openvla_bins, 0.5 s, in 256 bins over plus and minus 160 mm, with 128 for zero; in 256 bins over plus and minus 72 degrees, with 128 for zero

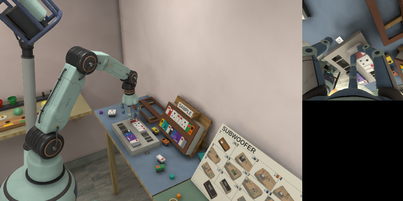R -114 86 1547, 2 86 52, 80 29 -52, 53, tips 0 -62 147, 18 13 149, -16 12 148. Base. Camera 1735, -2 -86 -51

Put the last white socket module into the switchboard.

125 124 129 128 121 124 87 128 128 128 125 124 127 129 124 127 128 128 128
